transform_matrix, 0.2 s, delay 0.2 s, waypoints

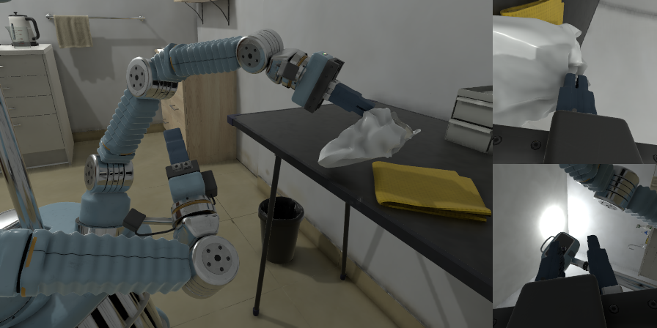R 449 -18 910, -57 61 55, -25 50 -83, 30. L 753 119 971, 92 -13 -38, 37 -5 93, 2. Camera 741 -458 1104, -31 86 -41, 94 34 1
right matrix: 0.780 -0.255 -0.572 0.449 0.612 0.501 0.612 -0.018 0.130 -0.827 0.546 0.910; gripper: 0.030
left matrix: 0.139 0.373 0.917 0.753 0.990 -0.054 -0.128 0.119 0.002 0.926 -0.377 0.971; gripper: 0.002

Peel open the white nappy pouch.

right matrix: 0.775 -0.258 -0.577 0.448 0.619 0.494 0.611 -0.017 0.128 -0.830 0.542 0.910
left matrix: 0.170 0.375 0.911 0.785 0.985 -0.091 -0.146 0.104 0.028 0.922 -0.385 0.921; gripper: 0.000
